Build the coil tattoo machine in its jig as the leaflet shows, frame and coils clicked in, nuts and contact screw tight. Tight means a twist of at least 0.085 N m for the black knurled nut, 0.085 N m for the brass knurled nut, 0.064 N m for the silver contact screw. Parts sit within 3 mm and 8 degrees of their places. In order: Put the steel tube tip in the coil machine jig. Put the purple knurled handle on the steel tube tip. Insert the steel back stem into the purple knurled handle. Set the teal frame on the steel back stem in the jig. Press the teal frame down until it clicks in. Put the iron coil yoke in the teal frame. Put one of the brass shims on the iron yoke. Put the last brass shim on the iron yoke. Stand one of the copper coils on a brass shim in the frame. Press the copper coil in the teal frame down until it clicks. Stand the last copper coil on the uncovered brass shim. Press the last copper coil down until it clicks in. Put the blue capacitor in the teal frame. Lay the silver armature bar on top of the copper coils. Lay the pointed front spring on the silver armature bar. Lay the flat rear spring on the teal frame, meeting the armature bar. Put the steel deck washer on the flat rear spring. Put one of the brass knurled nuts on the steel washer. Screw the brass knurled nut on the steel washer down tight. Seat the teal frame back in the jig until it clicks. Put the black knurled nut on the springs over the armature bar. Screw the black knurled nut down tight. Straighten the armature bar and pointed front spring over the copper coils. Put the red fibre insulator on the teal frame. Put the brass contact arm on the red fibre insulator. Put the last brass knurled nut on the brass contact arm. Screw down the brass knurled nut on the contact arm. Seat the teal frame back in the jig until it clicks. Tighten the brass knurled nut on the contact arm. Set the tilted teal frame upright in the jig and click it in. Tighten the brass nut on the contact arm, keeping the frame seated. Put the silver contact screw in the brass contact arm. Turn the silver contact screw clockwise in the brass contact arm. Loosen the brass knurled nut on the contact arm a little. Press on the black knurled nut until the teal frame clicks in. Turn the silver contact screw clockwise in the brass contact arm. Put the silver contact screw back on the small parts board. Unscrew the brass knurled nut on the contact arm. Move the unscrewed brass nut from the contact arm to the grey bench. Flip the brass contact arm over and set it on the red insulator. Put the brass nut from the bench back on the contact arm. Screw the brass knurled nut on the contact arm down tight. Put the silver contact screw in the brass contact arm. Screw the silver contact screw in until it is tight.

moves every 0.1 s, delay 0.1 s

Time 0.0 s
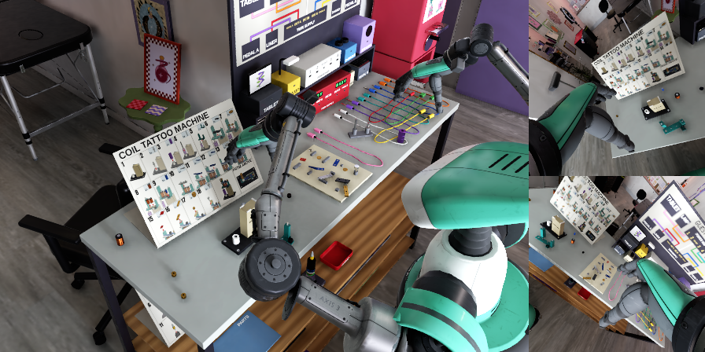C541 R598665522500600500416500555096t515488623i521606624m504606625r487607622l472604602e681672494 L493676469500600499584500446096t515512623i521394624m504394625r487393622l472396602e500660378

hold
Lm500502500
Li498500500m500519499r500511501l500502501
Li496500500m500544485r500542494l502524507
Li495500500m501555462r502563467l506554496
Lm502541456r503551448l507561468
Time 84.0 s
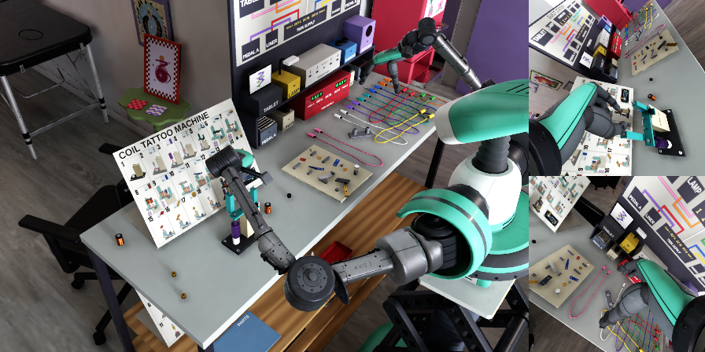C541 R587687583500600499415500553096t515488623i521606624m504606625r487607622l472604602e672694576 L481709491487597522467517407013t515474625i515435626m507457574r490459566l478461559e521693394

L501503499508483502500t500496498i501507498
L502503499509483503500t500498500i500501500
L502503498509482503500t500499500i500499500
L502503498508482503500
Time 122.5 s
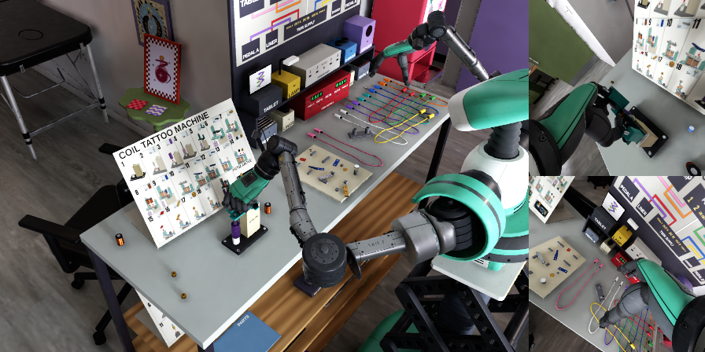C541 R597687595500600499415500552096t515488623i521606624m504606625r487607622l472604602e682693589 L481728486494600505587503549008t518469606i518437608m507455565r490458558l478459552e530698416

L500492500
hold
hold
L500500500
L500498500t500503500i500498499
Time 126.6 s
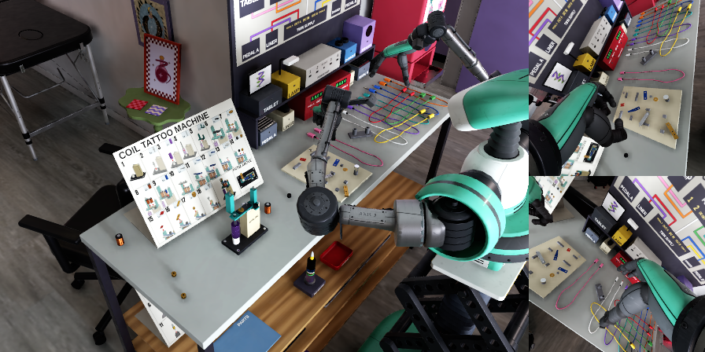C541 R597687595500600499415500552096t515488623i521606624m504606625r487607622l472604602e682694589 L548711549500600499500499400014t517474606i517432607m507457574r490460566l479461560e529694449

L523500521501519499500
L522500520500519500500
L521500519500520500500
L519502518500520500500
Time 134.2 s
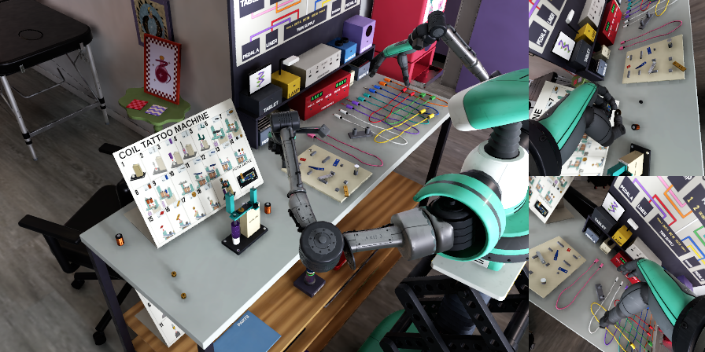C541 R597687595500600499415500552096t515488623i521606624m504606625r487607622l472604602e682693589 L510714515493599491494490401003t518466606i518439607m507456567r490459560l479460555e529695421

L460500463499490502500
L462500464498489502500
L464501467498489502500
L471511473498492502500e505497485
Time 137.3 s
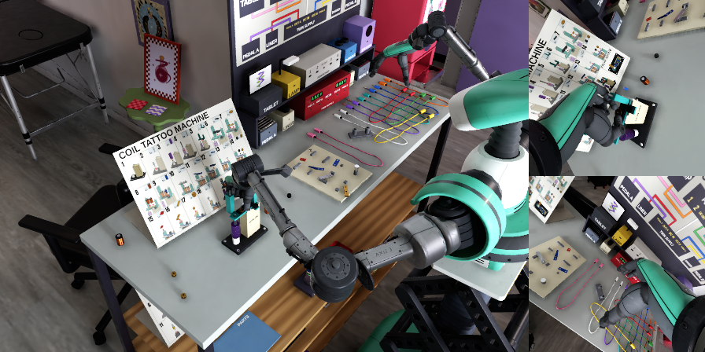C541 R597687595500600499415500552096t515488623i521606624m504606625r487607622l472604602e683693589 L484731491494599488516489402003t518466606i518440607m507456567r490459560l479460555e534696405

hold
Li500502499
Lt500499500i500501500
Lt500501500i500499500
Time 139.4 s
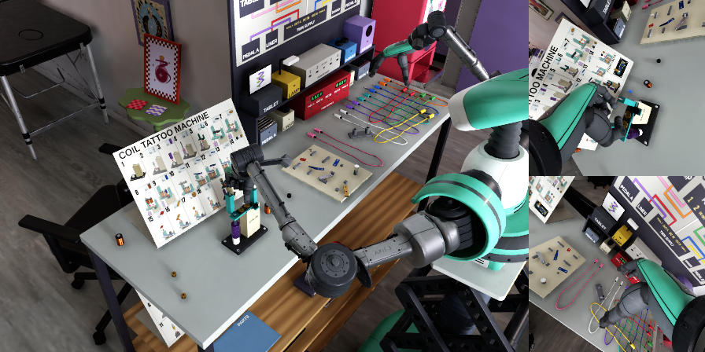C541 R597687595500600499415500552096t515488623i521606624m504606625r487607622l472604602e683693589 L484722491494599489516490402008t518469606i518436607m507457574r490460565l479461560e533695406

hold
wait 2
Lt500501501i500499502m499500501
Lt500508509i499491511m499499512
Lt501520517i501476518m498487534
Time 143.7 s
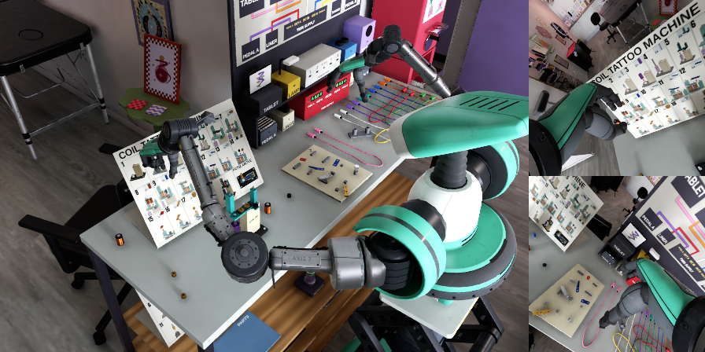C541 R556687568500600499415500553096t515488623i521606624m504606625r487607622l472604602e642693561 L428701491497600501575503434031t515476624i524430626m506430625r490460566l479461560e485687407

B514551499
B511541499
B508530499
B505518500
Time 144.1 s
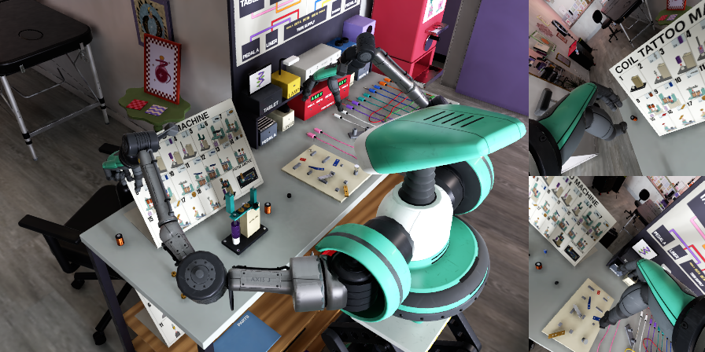C541 R538687556500600499415501553096t515488623i521606624m504606625r487607622l472604602e624693549 L410702479498600502575503434031t515476624i524430626m506430625r490460566l479461560e467687395

hold
hold
hold
hold
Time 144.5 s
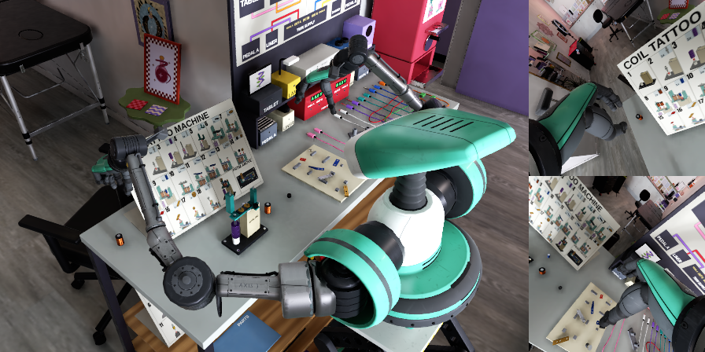C541 R534687554500600499415501553096t515488623i521606624m504606625r487607622l472604602e620693547 L406701477498600501575503434031t515476624i524430626m506430625r490460566l479461560e463687392

hold
hold
hold
hold
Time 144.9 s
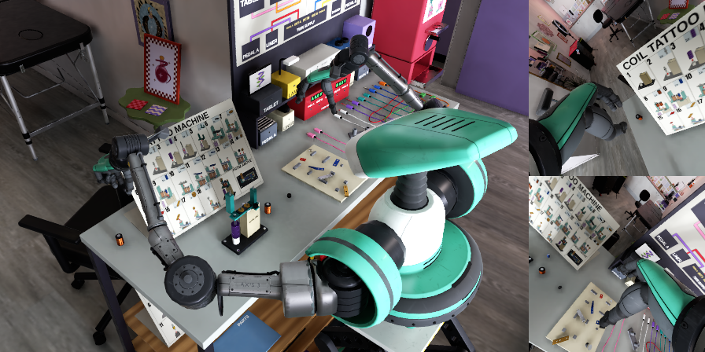C541 R534687554500600499415500553096t515488623i521606624m504606625r487607622l472604602e620693547 L406701477497600501575503434031t515476624i524430626m506430625r490460566l479461560e463687392

L498509502
L494520502
L489532503
L487537504
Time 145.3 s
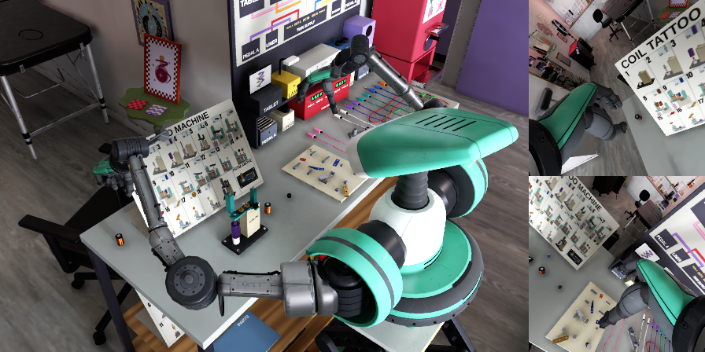C541 R535687554500600499415500553096t515488623i521606624m504606625r487607622l472604602e620693547 L406705478497600501575503434031t515476624i524430626m506430625r490460566l479461560e463689393

L486543505
L486546505
L485547506
L485546505500499500500
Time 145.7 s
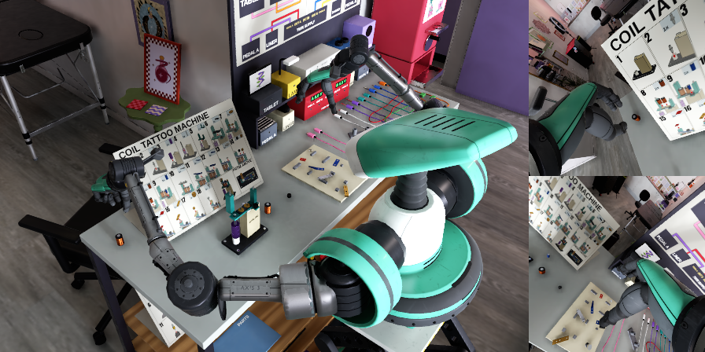C541 R535687554500600499415500553096t515488623i521606624m504606625r487607622l472604602e620693547 L400721479498600501575502434031t515476624i524430626m506430625r490460566l479461560e464695394

L485544505
L487541505e503510510
L491535503
L494527501
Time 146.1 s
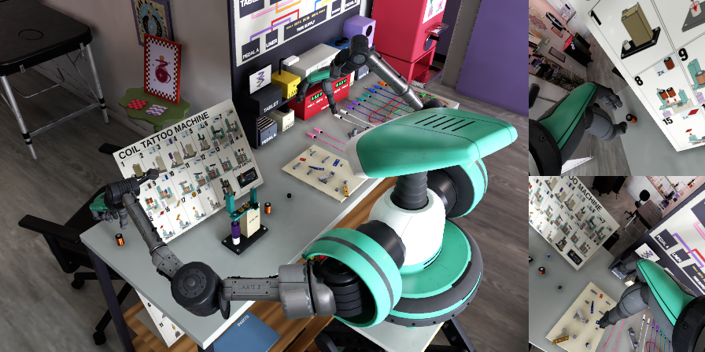C541 R535687554500600499415500553096t515488623i521606624m504606625r487607622l472604602e620693547 L394740482498600501575502434031t515476624i524430626m506430625r490460566l479461560e465701399

L498516501
hold
L500499500
hold
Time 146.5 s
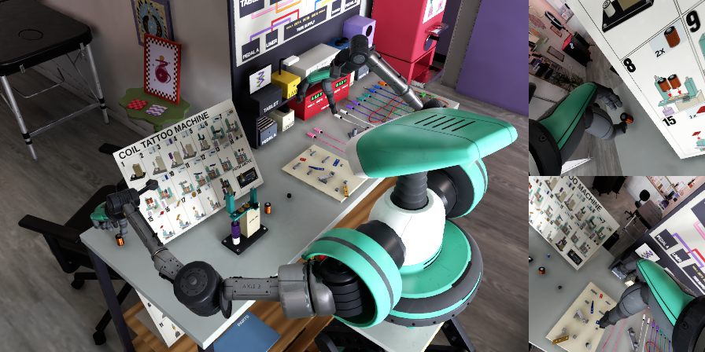C541 R535687554500600499415500553096t515488623i521606624m504606625r487607622l472604602e620693547 L393747482498600501575502434031t515476624i524430626m506430625r490460566l479461560e465703400

hold
hold
hold
L500499499
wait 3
L499508501
L499515501501500501500
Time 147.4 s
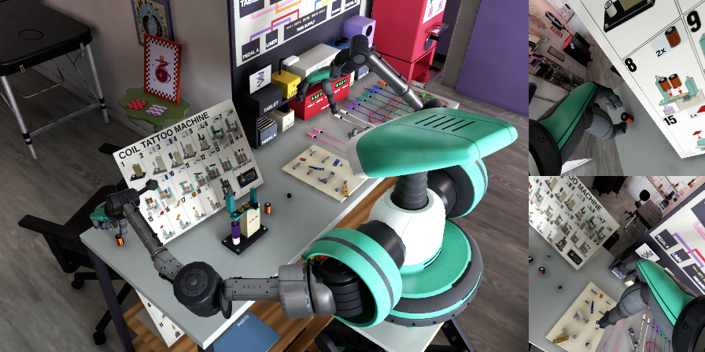C541 R535687554500600499415500553096t515488623i521606624m504606625r487607622l472604602e620693547 L393747482498600501576502434031t515476624i524430626m506430625r490460566l479461560e465703400

L500519500
L500515499
L500509499
hold
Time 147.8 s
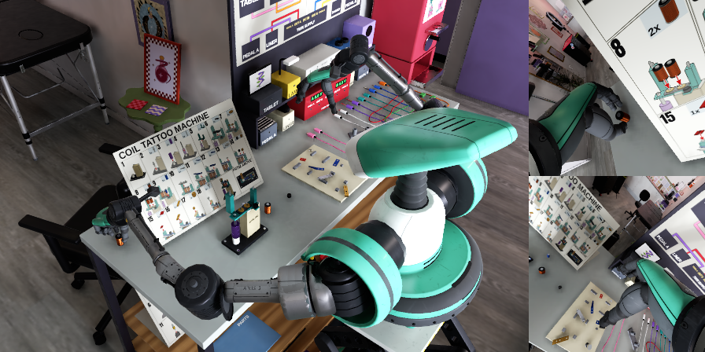C541 R535687554500600499415500553096t515488623i521606624m504606625r487607622l472604602e620693547 L392753482497600502575504434031t515476624i524430626m506430625r490460566l479461560e466705400

hold
Lt500498500i500503500m500503500
Lt500496500i500505500m500505500
Li500506500m500505500
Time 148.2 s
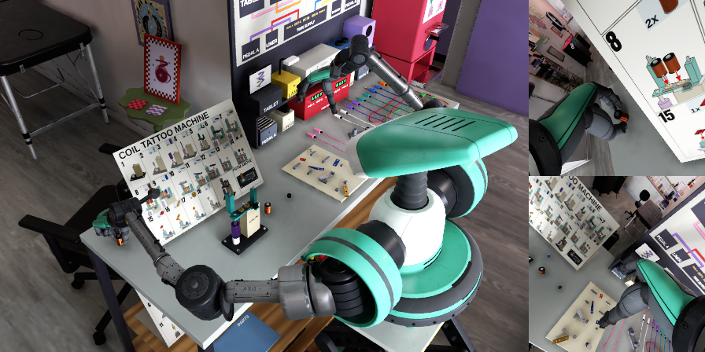C541 R535687554500600499415500553096t515488623i521606624m504606625r487607622l472604602e620693547 L392754482497600502575504434029t515475624i524432626m506432625r490460566l479461560e466706400

Lt500497500i500506500m500505500
Lt500497500i500506500m500505500
Li500506500m500505500
Lt499497500i500506500m500505500
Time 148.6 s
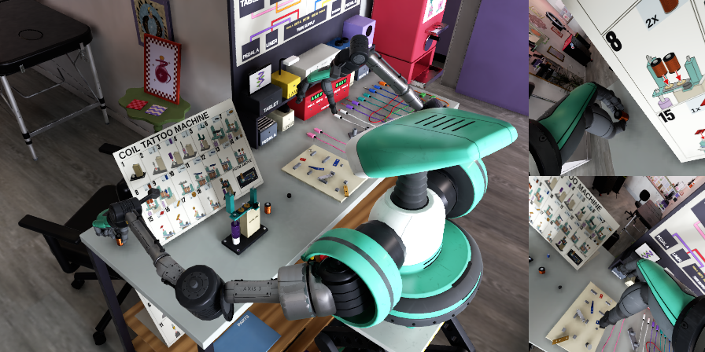C541 R535687554500600499415500553096t515488623i521606624m504606625r487607622l472604602e620693547 L392754482497600502575504434018t516471624i524439626m506438625r490460566l479461560e466706400

Lt499497501i500506500m500505500
Lt500501500i500501499m500505500
Lt501497499i499503499m500501499
Lt501489497i499505498m500503498r500500498l500500498
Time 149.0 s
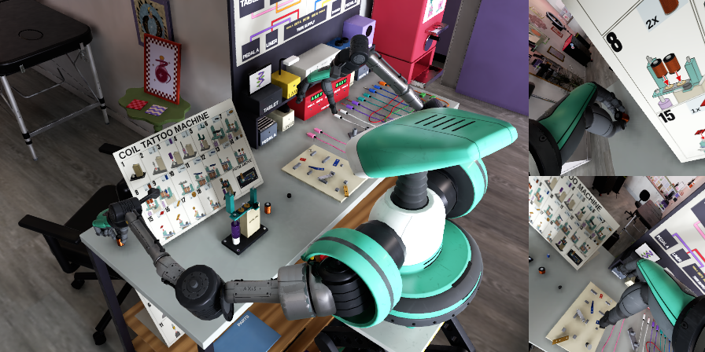C541 R535687554500600499415500553096t515488623i521606624m504606625r487607622l472604602e620693547 L392754482497600502575504434014t515472625i524443625m506443626r490460566l479461560e466706400

Lt501486496i499506498m500504497r500500497l500500497
hold
Lt501487497i498507498m500506498r500500497l501500497
Lr500500497
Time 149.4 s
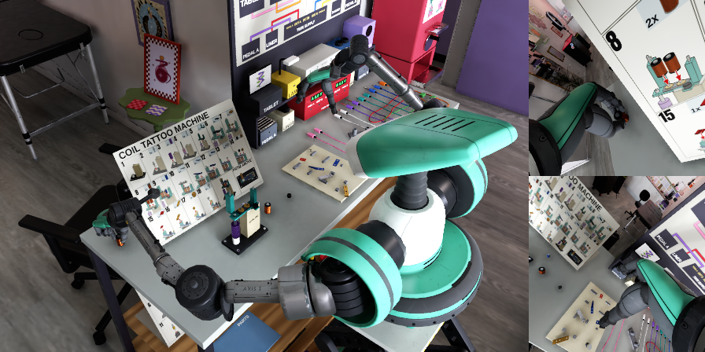C541 R535687554500600499415500553096t515488623i521606624m504606625r487607622l472604602e620693547 L392754482497600502575504434011t515469624i524444625m506442625r491460563l479461557e466706400

Lm499507497l501499498
Lt501487496i499508497r500500497l500500498
Lt501486496l500500498
L500496500r499500497l500500498
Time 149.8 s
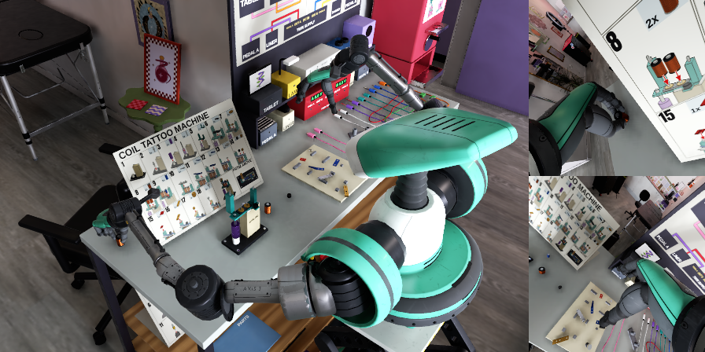C541 R535687554500600499415500553096t515488623i521606624m504606625r487607622l472604602e620693547 L392754482497600502575504434011t515469624i524445626m506443625r491460560l479461554e466706400

L500490500m500507497r499499498l500499498
L500483500t501485496
L500480500t501485495r500499499l500499499
L500483500r500499499l500499499
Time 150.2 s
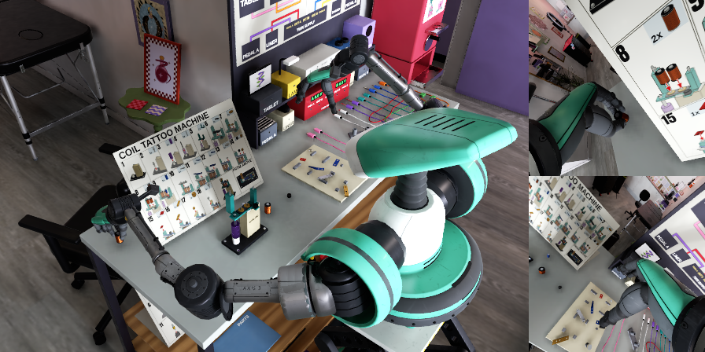C541 R535687554500600499415500553096t515488623i521606624m504606625r487607622l472604602e620693547 L392750482497600502575504434010t515469624i525445625m506442625r490459557l479460552e466705400

hold
Lt502484495i497508497m500508496r500499499l500499499
L500499500r500499499
Lr500498499
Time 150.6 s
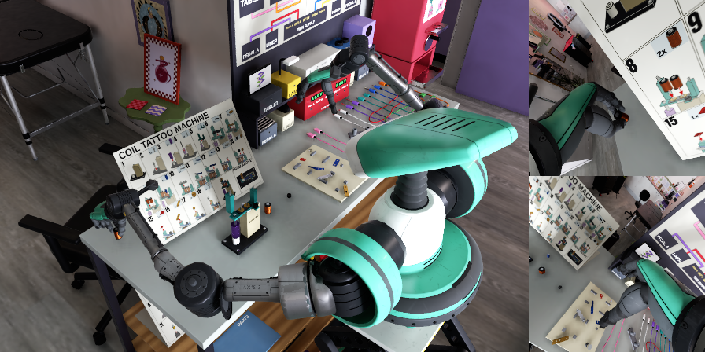C541 R535687554500600499415500553096t515488623i521606624m504606625r487607622l472604602e620693547 L392747482497600502575504435010t515469624i524445626m506442625r490458556l478458551e465703400

L500497500
L501487500
L501474500
L500459500
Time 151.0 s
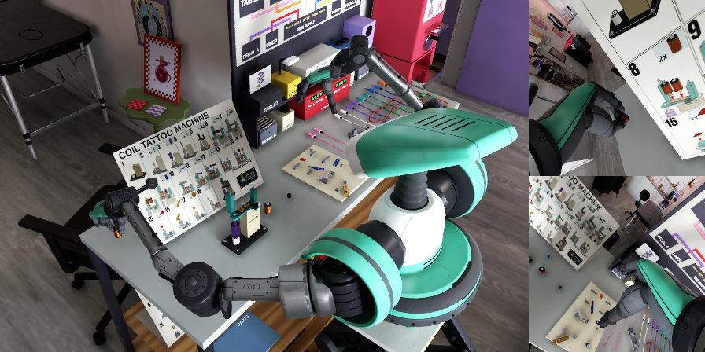C541 R535687554500600499415500553096t515488623i521606624m504606625r487607622l472604602e620693547 L392744482497600502575504435010t516469624i524445626m506442625r490457556l478458550e465703400

L500450500
L501444501e497474506
L501442501
L500441501
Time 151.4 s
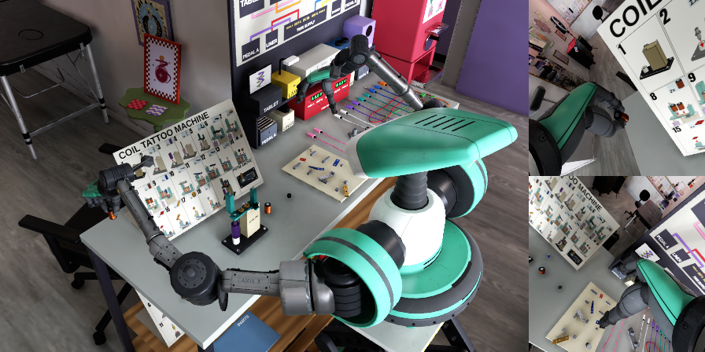C541 R535687554500600499415500553096t515488623i521606624m504606625r487607622l472604602e620693547 L392724482497600502576504435010t516469624i524445626m506442625r490457556l478458550e464695401

L502442501
L508444501
L515449501499501500500
L521465501500508500500
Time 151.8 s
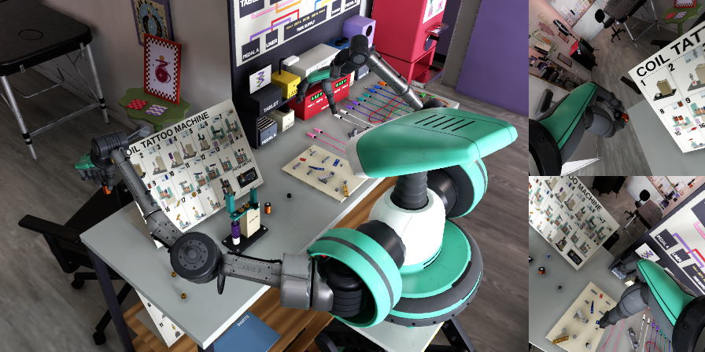C541 R535687554500600499415500553096t515488623i521606624m504606625r487607622l472604602e620693547 L394701483497600502576504435010t516469624i524445626m506442625r490457556l478458550e464685405

L524482501500515500500
L528495500500519499500
L533499501500520499500e497506483
L536500501500520499500
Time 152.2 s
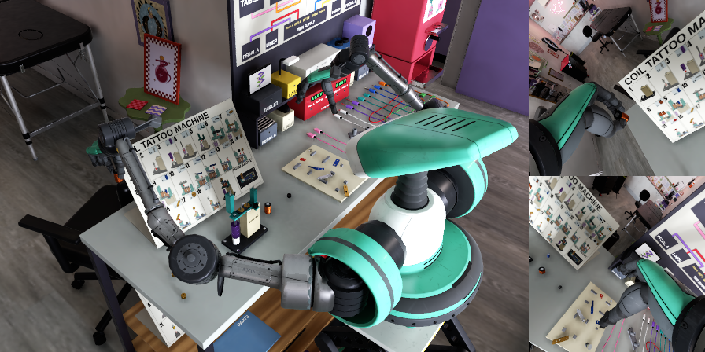C541 R535687554500600499415500553096t515488623i521606624m504606625r487607622l472604602e620693547 L406694483498600503558503419010t516469624i524445626m506442625r490457556l478458550e464684401

L539500502500521500500t501483494
L540500502500521499500
L540500502500520499500
L539501501500520499500
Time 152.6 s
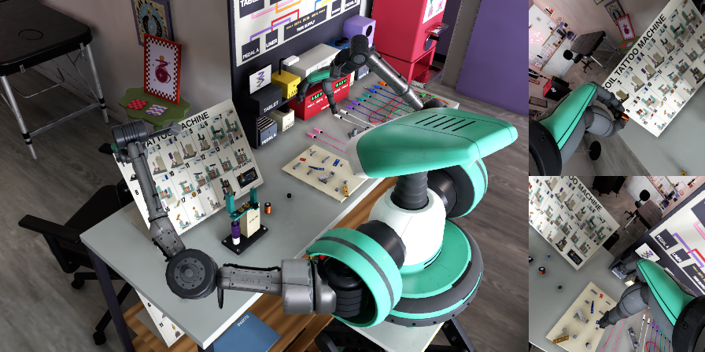C541 R535687554500600499415500553096t515488623i521606624m504606625r487607622l472604602e620693547 L420694484498600503537503407010t515468624i524445626m507442625r490457556l478458550e463686396

L539501502500520499500
L539500502500520499500
L539500502500520499500
L540500502500521499500
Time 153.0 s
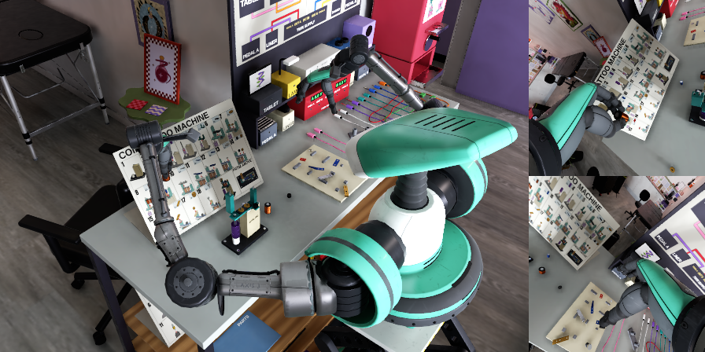C541 R535687554500600499415500553096t515488623i521606624m504606625r487607622l472604602e620693547 L435694485499600503510503401010t515468624i524445626m507442625r490457556l478458550e463689394

L540500502500521499500
L539501502500520499500e500503501
L539501502500520499500e500502502
L539500502500520499500
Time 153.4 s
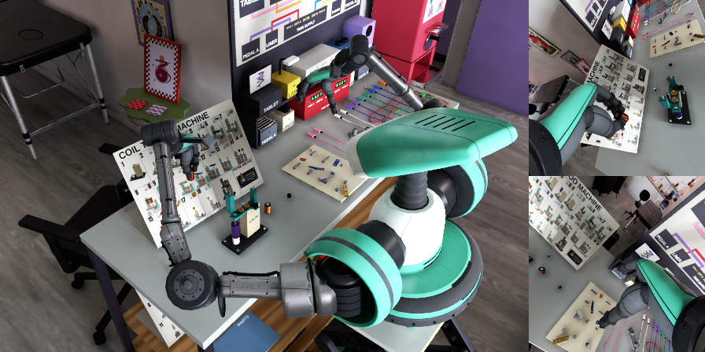C541 R535687554500600499415500553096t515488623i521606624m504606625r487607622l472604602e620693547 L451694486501600503482503402010t515468624i524445626m507442625r490457556l478458550e463691394

L540500502500520499500
L539500502500520499500
L537500502500520499500
L529500502500520499500
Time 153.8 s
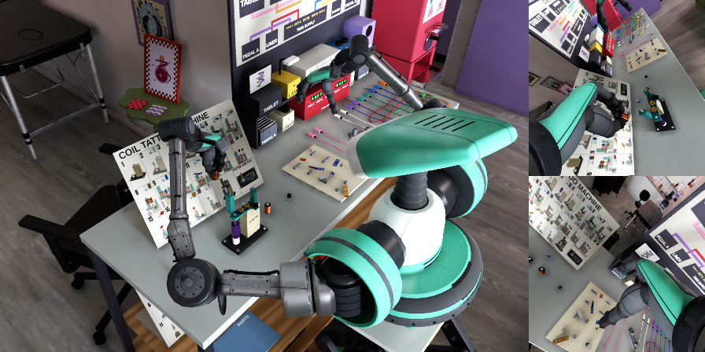C541 R535687554500600499415500553096t515488623i521606624m504606625r487607622l472604602e620694547 L467694486502600503455504411010t515468624i524445626m507442625r490457556l478458550e463692396

L522503502500519499500
L523514501500514499500
L526527501500508500500
L519540500
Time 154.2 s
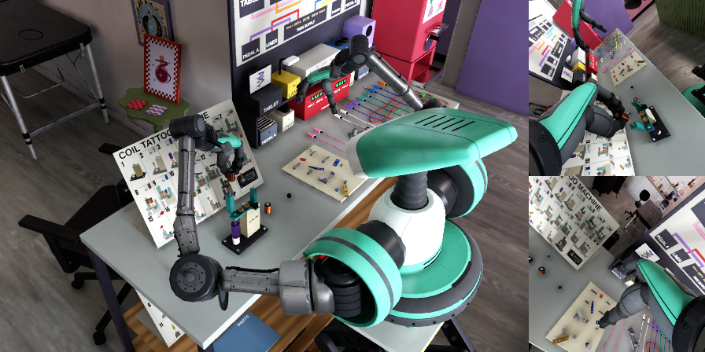C541 R535687554500600499415500553096t515488623i521606624m504606625r487607622l472604602e620694547 L477698487504600502436504423010t515468624i524445626m507442625r490457556l478458550e464695401

L508547500e502521484
L501545500e503518485
L500535500500500499500e503514488
L500519500
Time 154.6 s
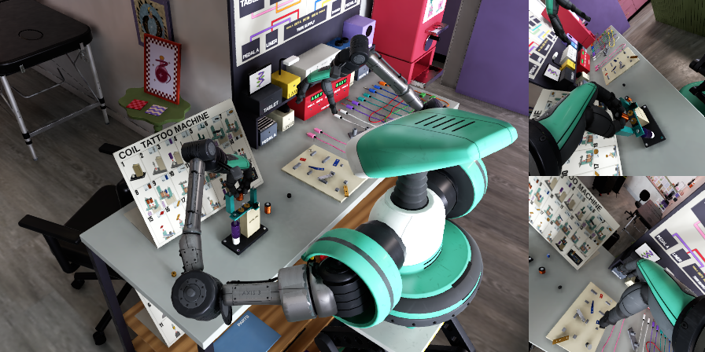C541 R535687554500600499415500553096t515488623i521606624m504606625r487607622l472604602e620694547 L481715487503600502435504424010t515468624i524445626m507442625r490457556l478458550e465703396

L500508499
hold
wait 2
L501500500
L501502500
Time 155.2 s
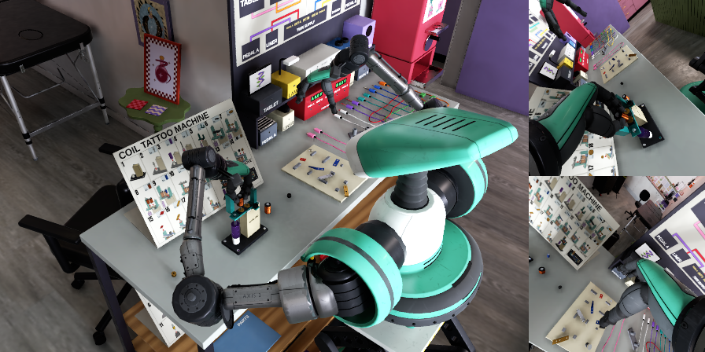C541 R535687554500600499415500553096t515488623i521606624m504606625r487607622l472604602e620693547 L481718487504600502435504424010t515468624i524445626m507442625r490457556l478458550e465705394

L501503499499500501500
L500503499
hold
hold
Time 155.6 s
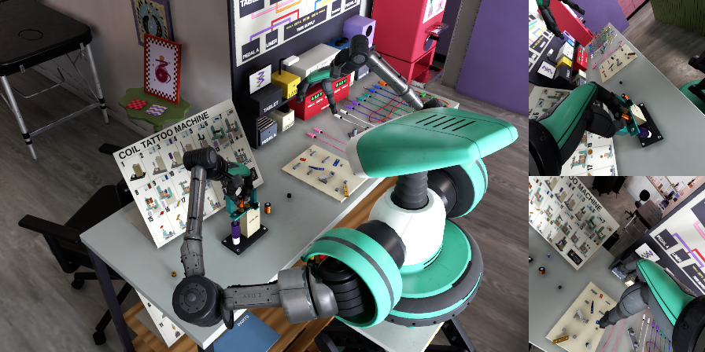C541 R535687554500600499415500553096t515488623i521606624m504606625r487607622l472604602e620693547 L481720487503600501435503424010t515468624i524445626m507442625r490457556l478458550e465705394

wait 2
L501501500
L501503500501501499500
hold
L500503500t500484495i499507498m499509496
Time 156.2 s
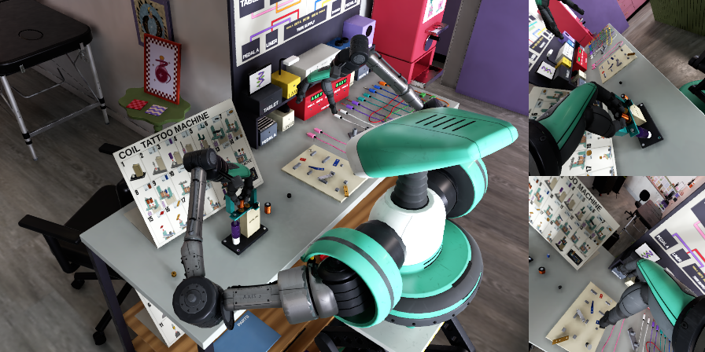C541 R535687554500600499415500553096t515488623i521606624m504606625r487607622l472604602e620693547 L481721487504600502435504425010t515468624i524445626m507442625r490457556l478458550e466705394

L500503500
L500504499
L500505499
L500505500
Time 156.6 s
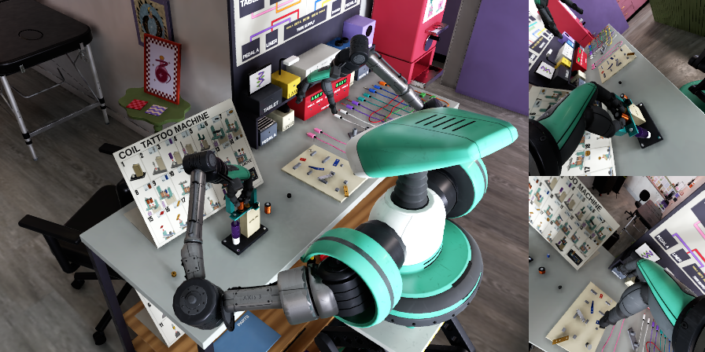C541 R535687554500600499415500553096t515488623i521606624m504606625r487607622l472604602e620693547 L481722487504600502434504425010t515468624i525445626m506442625r490457556l478458550e466706393

hold
L500501500
hold
hold
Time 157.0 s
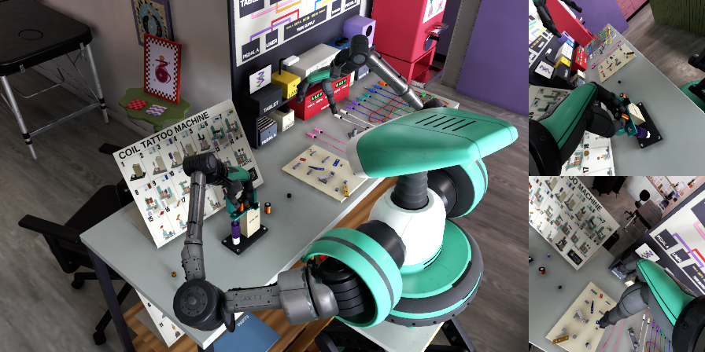C541 R535687554500600499415500553096t515488623i521606624m504606625r487607622l472604602e620693547 L481723487504600502434504425010t515468624i525445626m506442625r490457556l478458550e466707393

hold
Lt501492498i499504499m500505498
Lt501500500i500501500m500501500
Lt500501500i500499500m500499500
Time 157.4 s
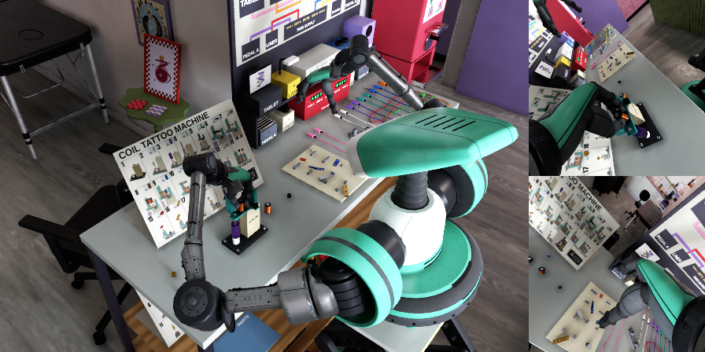C541 R535687554500600499415500553096t515488623i521606624m504606625r487607622l472604602e620693547 L481723487504600502434504425010t515469624i525445626m506442625r490457556l478458550e466707393

Lt500501500i500498500m500498500
Lt500501500i500497500m500497500
Lt500502500i500497500m500497500
Lt500505500i499492500m500494500r500502504l500501503
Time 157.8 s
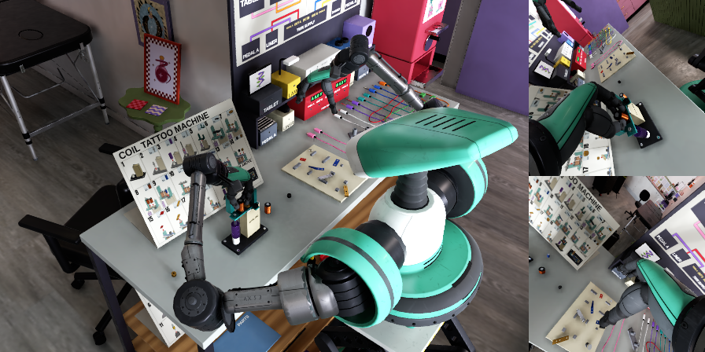C541 R535687554500600499415500553096t515488623i521606624m504606625r487607622l472604602e620693547 L481723487504600502434504425015t515471624i525442626m506439626r490457556l478458550e466707393

Lt500504500i499492499m500496500
Lt500501500i499495499r500502507l501502506
Lt500497500r500500504l500501503
L500497500t500497500r500500504
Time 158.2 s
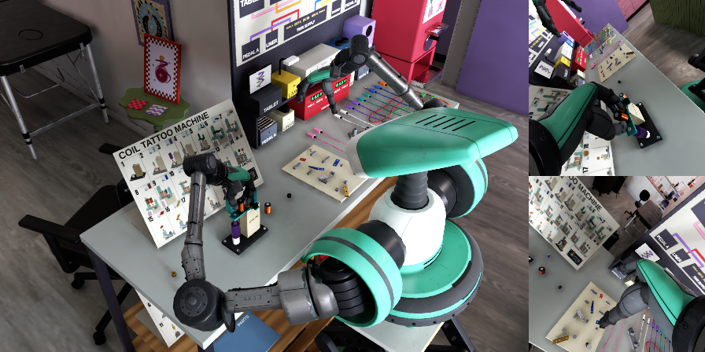C541 R535687554500600499415500553096t515488623i521606624m504606625r487607622l472604602e620693547 L481723487504600502434504425024t515474624i524435625m506435626r490459562l478460555e466707393

L500493500l500500502
L501489500r500500502
L501486500r500500502
L500487500l500500502
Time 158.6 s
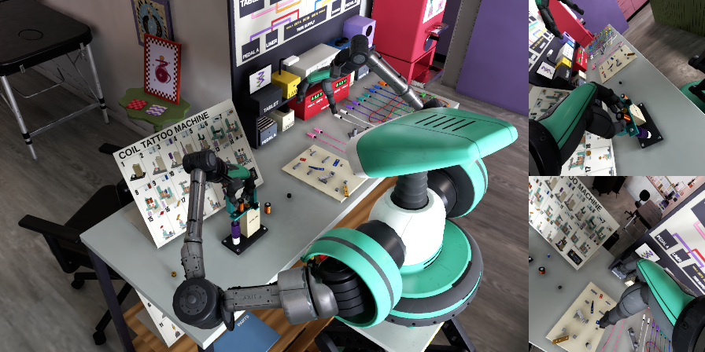C541 R535687554500600499415500553096t515488623i521606624m504606625r487607622l472604602e620693547 L481720487504600502434504425022t515472624i524435625m506435626r490459565l478460558e466706393

L500492500r500501501
Ll501500501
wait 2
L500499500501496500500
L500499501502493499500
